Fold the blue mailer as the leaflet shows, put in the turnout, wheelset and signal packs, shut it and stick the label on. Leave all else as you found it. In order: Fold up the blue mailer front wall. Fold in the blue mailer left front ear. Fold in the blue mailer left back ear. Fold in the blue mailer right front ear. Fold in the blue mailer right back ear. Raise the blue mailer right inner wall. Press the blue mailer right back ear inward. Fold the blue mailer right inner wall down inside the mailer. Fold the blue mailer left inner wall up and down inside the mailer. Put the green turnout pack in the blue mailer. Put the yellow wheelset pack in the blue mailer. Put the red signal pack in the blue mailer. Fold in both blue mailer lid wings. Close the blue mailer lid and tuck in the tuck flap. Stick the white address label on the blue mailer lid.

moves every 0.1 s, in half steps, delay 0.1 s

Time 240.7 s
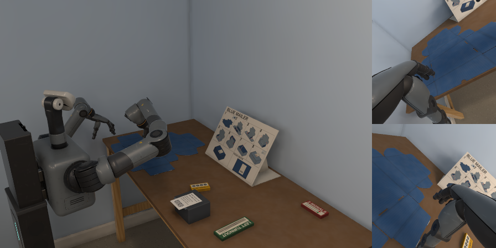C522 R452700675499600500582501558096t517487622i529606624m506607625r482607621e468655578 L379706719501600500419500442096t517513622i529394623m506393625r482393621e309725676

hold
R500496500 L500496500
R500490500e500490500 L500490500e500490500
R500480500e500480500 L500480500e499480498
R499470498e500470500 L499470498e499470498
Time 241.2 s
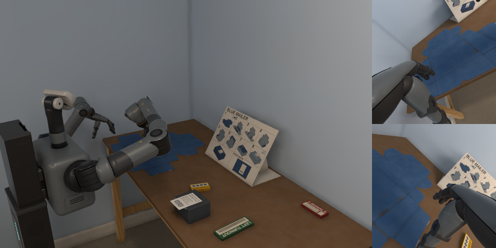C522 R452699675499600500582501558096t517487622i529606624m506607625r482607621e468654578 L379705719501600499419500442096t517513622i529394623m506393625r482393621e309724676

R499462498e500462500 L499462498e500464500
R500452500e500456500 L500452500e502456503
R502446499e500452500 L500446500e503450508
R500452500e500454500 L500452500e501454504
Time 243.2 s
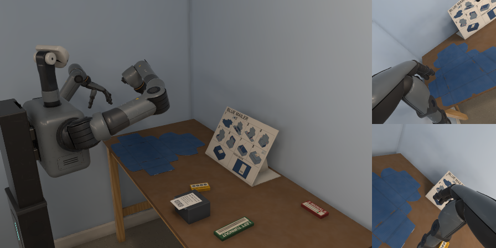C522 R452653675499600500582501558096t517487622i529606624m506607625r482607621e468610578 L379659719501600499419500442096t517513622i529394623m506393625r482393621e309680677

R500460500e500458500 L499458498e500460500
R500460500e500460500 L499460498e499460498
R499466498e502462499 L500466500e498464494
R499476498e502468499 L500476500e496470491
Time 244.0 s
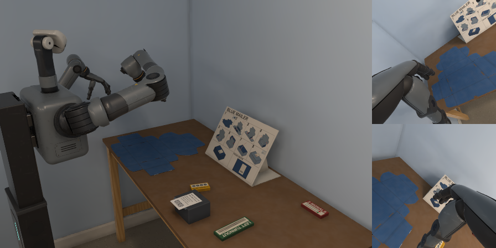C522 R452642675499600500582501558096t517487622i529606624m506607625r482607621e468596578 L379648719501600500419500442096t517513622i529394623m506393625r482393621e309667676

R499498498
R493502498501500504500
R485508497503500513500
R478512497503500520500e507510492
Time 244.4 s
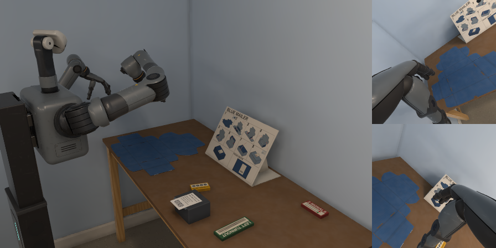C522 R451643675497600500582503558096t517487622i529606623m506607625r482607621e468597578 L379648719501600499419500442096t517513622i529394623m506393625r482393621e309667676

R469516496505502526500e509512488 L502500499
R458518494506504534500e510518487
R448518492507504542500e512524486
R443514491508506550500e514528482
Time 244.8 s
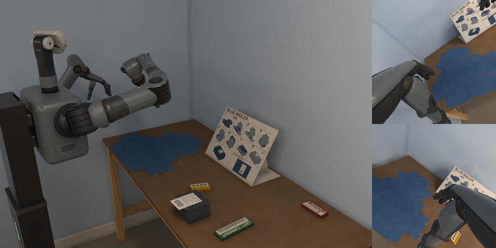C522 R442646674475597504580519556096t517487622i529606623m506607625r482607621e470600576 L379648719501600499419500442096t517513622i529394623m506393625r482393621e309667676

R437508490507510558500e514530479
R431498489506514564500e515534476
R431486489506518571500e515536471
R434472490506522576500e516538465
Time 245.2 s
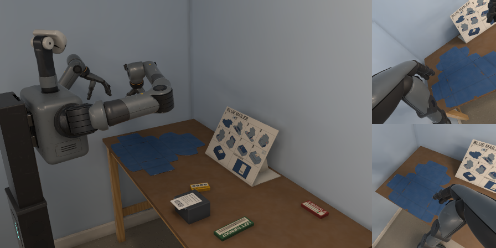C522 R427647672437577512570550551096t517487622i529606623m506607625r482607621e473606571 L379648719501600499419500442096t517513622i529394623m506393625r482393621e309667676

R443460491502526582500e515542463
R455446494500530588500e514544462
R472434496496536594500e512548456
R494428499490540599500e509552453
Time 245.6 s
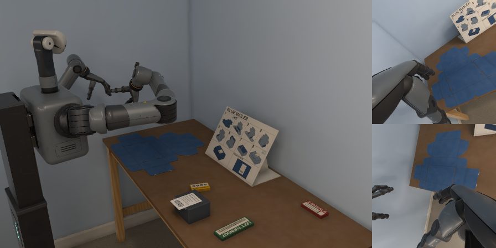C522 R414635671408527529537584540096t517487622i529606623m506607625r482607621e476615564 L379648719501600499419500442096t517513622i529394623m506393625r482393621e309667676

R520424503485542602500e506550452
R548430506482544605500e504548449
R574440508477546608500e500550444
R600458509471548610500e497548444
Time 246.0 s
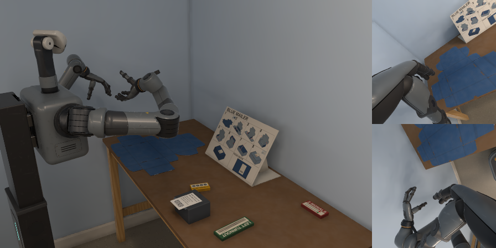C522 R421617673426467558477594525096t517487622i529606623m506607625r482607621e478624554 L379648719501600499419500442096t517513622i529394623m506393625r482393621e309667676

R620482506465548612500e493548442
R632512502462548615500e491546442
R639544494459548614500e487544440
R636576484455546612500e484540439
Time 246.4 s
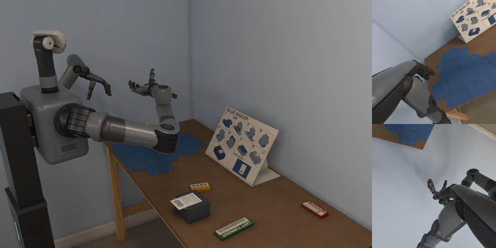C522 R450615676491452587419555522096t517487622i529606623m506607625r482607621e477634542 L379648719501600499419500442096t517513622i529394623m506393625r482393621e309667676

R626604474455544612500e482534441
R609628462452542612500
R587650449450538609500
R561660438450536606500
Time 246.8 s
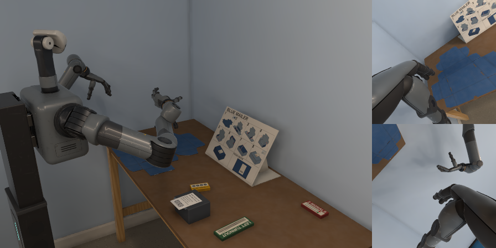C522 R477641670542502591410490542096t517487622i529606623m506607625r482607621e473641529 L379648719501600499419500442096t517513622i529394623m506393625r482393621e309667676

R534662429451534603500
R512656430449534592500e478518459
R500634447448528567500e483524485
R493600470451516538500e493524510
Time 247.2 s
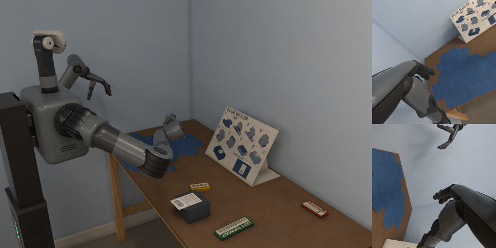C522 R484677655538564567445458572096t517487622i529606623m506607625r482607621e469645518 L380648719501600500419500442096t517513622i529394623m506393625r482393621e309667676

R493572485454508522500e498522524
R487560487457502516500e501520527
R481550485461498515500e501516527
R475542481465496514500e499514526
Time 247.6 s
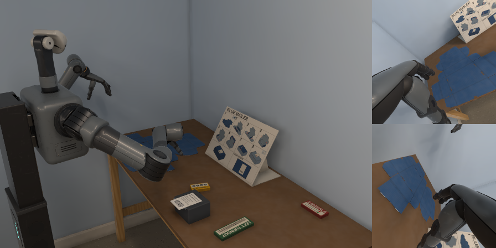C522 R481694650528588540454476586096t517487622i529606623m506607625r482607621e468650522 L379648719501600499419500442096t517513622i529394623m506393625r482393621e309667676

R474534479470494513500e500512523
R473528481471492512500e500512520
R474522482476492511500e499510518
R478516484480494510500e498508514
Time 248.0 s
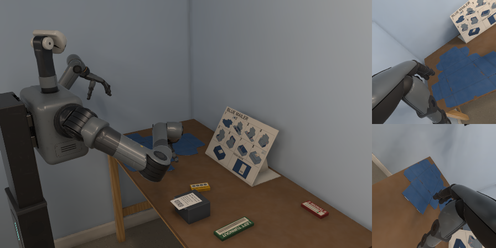C522 R475702645517596520451491587096t517487622i529606623m506607625r482607621e467653527 L379648719501600500419500442096t517513622i529394623m506393625r482393621e309667676

R480512487483494508500e499506511
R484508489489494506500e500504510
R490506493492496503500e499502506
R494504495494498502500e500502503
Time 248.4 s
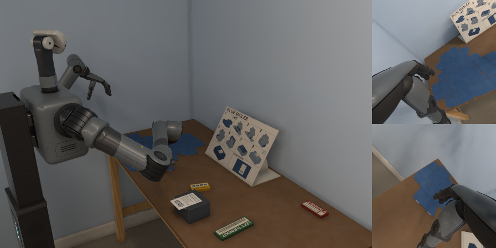C522 R471704642512599511448497585096t517487622i529606623m506607625r482607621e467654529 L379648719501600500419500442096t517513622i529394623m506393625r482393621e309667676

hold
hold
hold
L500500500
L504510502498498501500
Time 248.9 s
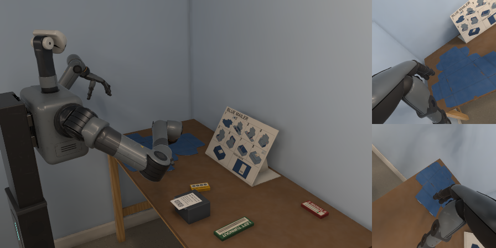C522 R470705641511599509447498585096t517487622i529606623m506607625r482607621e467654530 L379648719501600499419500442096t517513622i529394623m506393625r482393621e309667676

L510526503496494501500
L516542505494490502500e505516486
L521558504492488503500e508522481
L528574501494486505500e509524476
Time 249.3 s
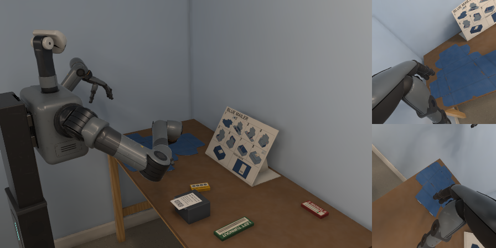C522 R470705641511599509447498585096t517487622i529606623m506607625r482607621e467654530 L382655719499600496422497438096t517513622i529394623m506393625r482393621e309669675

L535590496492486506500e507528470
L537604486493484508500e509532463
L542614476494484509500e510534457
L546620462497486510500e512536453
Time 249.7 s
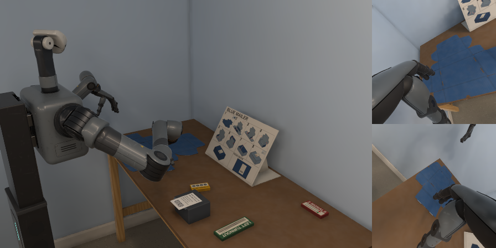C522 R470705642511599509447498585096t517487622i529606623m506607625r482607621e467654530 L389675717495599490430489430096t517513622i529394623m506393625r482393621e311675668

L549622445500490510500e511536446
L552620427502494509500e512534440
L556610412505496506500e513530437
L558600395508500504500e513528435
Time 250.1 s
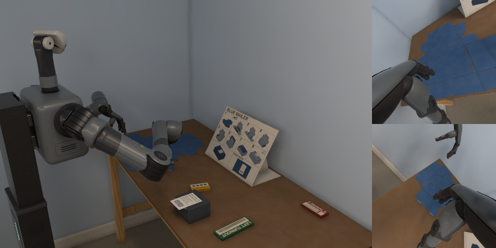C522 R470705642511599509447499585096t517487622i529606623m506607625r482607621e467654530 L400701704489599489436484425096t517513622i529394623m506393625r482393621e314682657

L561584383508506501500e513524435
L563566371510510497500e513520435
L562546364510512493500e511516436
L560530361509514488500e511512439
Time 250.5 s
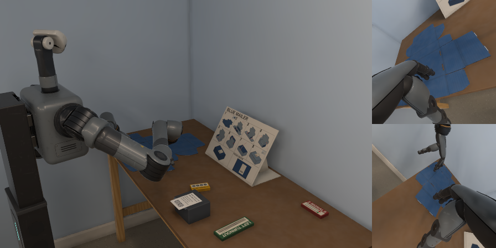C522 R470705641511599509447498585096t517487622i529606623m506607625r482607621e467654530 L414718678489599497432490427096t517513622i529394623m506393625r482393621e317687643

L558512365509516486500e510508444
L551498373509518486500e510506450
L544488383506516485500e509502456
L537482396505514484500e506500462
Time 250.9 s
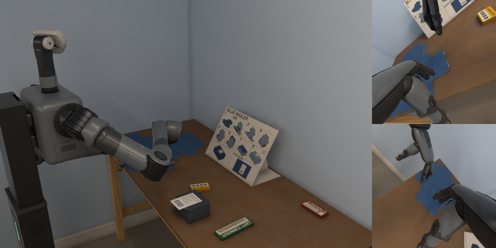C522 R470705641511599509447498585096t517487622i529606623m506607625r482607621e467654530 L426719650499600505424502435096t517513622i529394623m506393625r482393621e320690631

L528480415505512486500e504500469
L520482437501508489500
L512488460500506493500
L508494481
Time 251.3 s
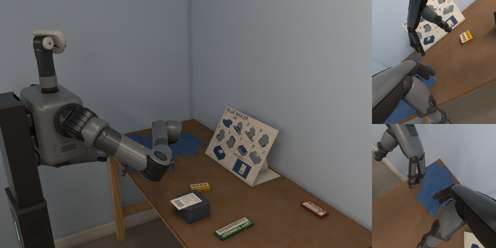C522 R470705641511599509447498585096t517487622i529606623m506607625r482607621e467654530 L433715634509599507420511441096t517513622i529394623m506393625r482393621e321690624

L504498495
L500500500
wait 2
B500500499
B500500495
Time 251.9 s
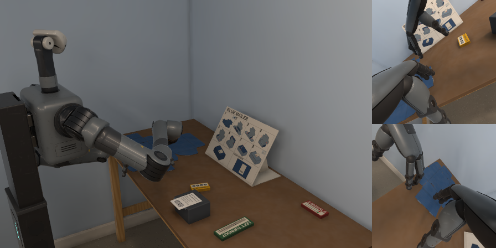C522 R470705641511599509447498585096t517487622i529606623m506607625r482607621e467654530 L433714632510599507419512442096t517513622i529394623m506393625r482393621e322690624

B500500489
B500500481
L500500500502500499500 B500500475
R500500497 L500500497 B500500470
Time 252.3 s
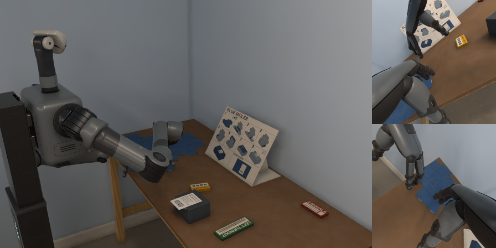C522 R472705638511599508450499587096t517487622i529606623m506607625r482607621e466654527 L435714630510599506418512444096t517513622i529394623m506393625r482393621e323690625

B500500465
B500500460
B500500455
B500500450
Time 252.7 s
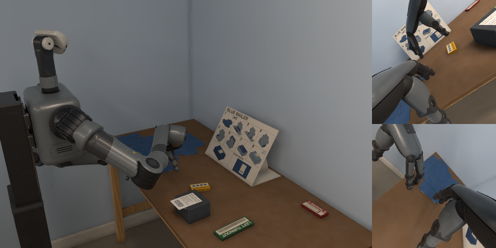C522 R478705626512599507459498591096t517487622i529606623m506607625r482607621e460654516 L440714622511599506413513453096t517513622i529394623m506393625r482393621e328690628

R500500497 B500500445
B500500441
B500500437
B500500433
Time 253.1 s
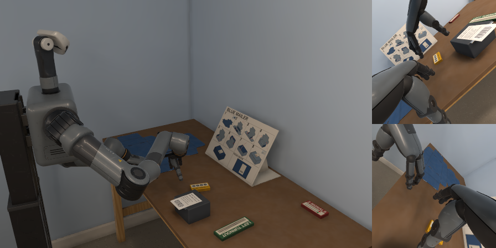C522 R485705605513599505474498597096t517487622i529606623m506607625r482607621e449654500 L447715608512599504406512468096t517513622i529394623m506393625r482393621e337690632

B500500428
B500500425
B500500422
B500500420
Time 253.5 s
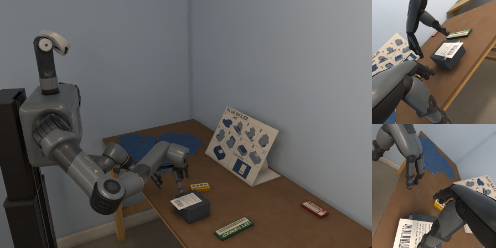C522 R488705578514599502495498600096t517487622i529606623m506607625r482607621e432654482 L451714588512599502401512488096t517513622i529394623m506393625r482393621e349690635

B500500417
R500498500 B500500416
L499500498 B500500414
B500500413
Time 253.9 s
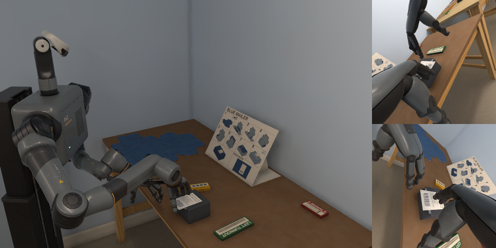C522 R485705546514599499519498598096t517487622i529606623m506607625r482607621e407654466 L452714564512599499402512512096t517513622i529394623m506393625r482393621e364690635

R499500498 B500500412
L500498500 B500500412
B500500413
B500500414
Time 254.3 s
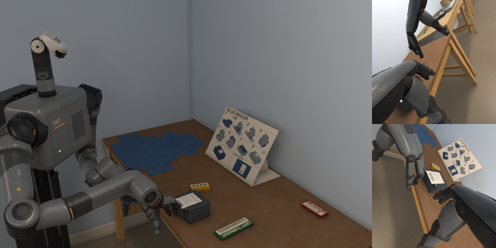C522 R473705513513599495544498590096t517487622i529606623m506607625r482607621e377654457 L446714540512599495408512537096t517513622i529394623m506393625r482393621e379690630

B500500415
B500500416
B500500418
B500500420
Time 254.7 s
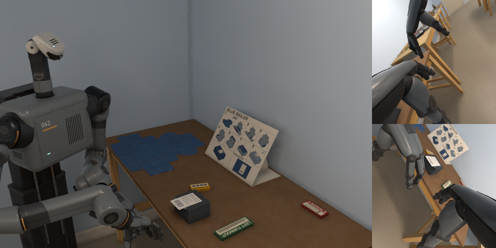C522 R454705486512599492565498576096t517487622i529606623m506607625r482607621e347654455 L434714518510599493420512559096t517513622i529394623m506393625r482393621e392690623

B500500423
R501500502 B500500426
B500500429
B500500433
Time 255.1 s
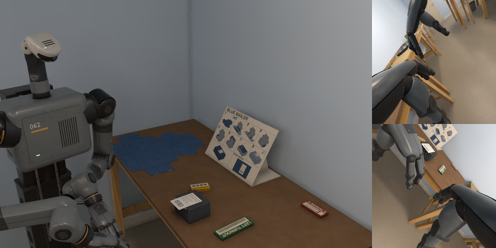C522 R431705466509599490581498559096t517487622i529606623m506607625r482607621e320654461 L419714502508599491436512576096t517513622i529394623m506393625r482393621e403690613

L501500502 B500500438
B500500443
B500500447
R501500502 B500500451
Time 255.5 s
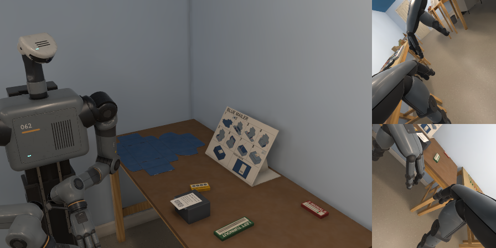C522 R409705454507599488591498542096t517487622i529606623m506607625r482607621e299654470 L404714492506599489452512587096t517513622i529394623m506393625r482393621e409690604

B500500456
B500500462
B500500468
R503498500 B500500474
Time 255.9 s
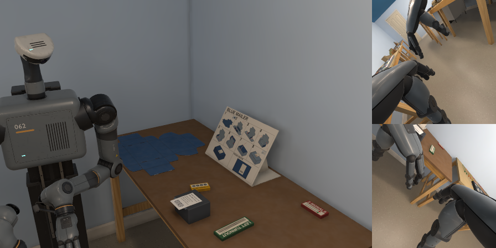C522 R392705448506599487595498530096t517487622i529606623m506607625r482607621e285654479 L393714486505599488464512592096t517513622i529394623m506393625r482393621e413690596

L503500500 B500500479
B500500484
R501500502 B500500490
hold
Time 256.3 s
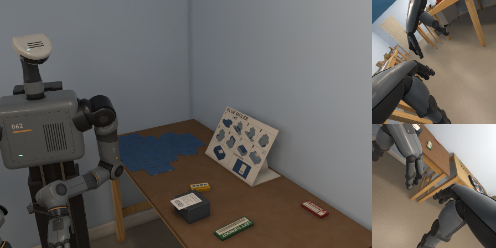C522 R384705446505599487597498523096t517487622i529606623m506607625r482607621e279654484 L387714484504599488470512595096t517513622i529394623m506393625r482393621e414690593

hold
hold
B497500500
B490500500
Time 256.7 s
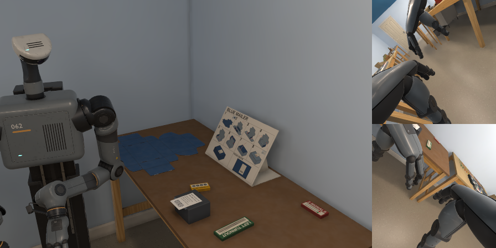C522 R383705446505599487597498522096t517487622i529606623m506607625r482607621e278654484 L386714483504599488471512595096t517513622i529394623m506393625r482393621e414690592

B479500501
B468500502
B458500502
B449500502
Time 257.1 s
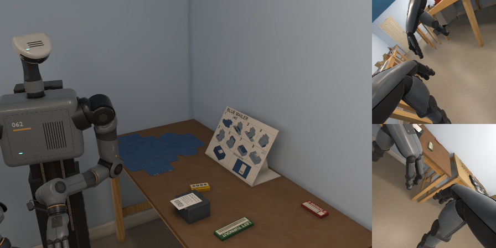C522 R381705453505599487597498523096t517487622i529606623m506607625r482607621e276654492 L384715491504599489471512595096t517513622i529394623m506393625r482393621e412690600

B442500503
B437500503
B434500504
B433500504
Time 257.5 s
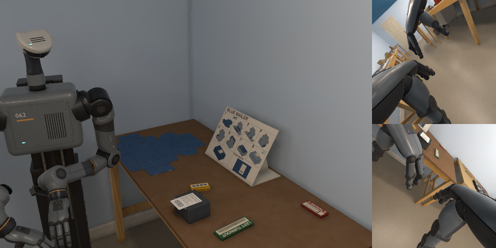C522 R375705477505599487597498523096t517487622i529606623m506607625r482607621e270654515 L378714514504599488470512595096t517513622i529394623m506393625r482393621e405690624

B434500504
B437500503
B441500503
B447500503
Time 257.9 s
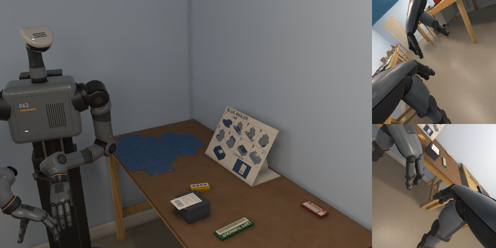C522 R367704505505599487597498524096t517487622i529606623m506607625r482607621e262654541 L370714542504599488469513594096t517513622i529394623m506393625r482393621e396690651

B455500502
B465500502
B475500501
B486500501
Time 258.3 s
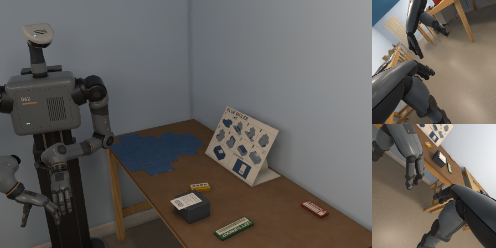C522 R362704524505599486597498525096t517487622i529606623m506607625r482607621e257654559 L364714562504599488469513594096t517513622i529394623m506393625r482393621e390690671

hold
hold
hold
hold
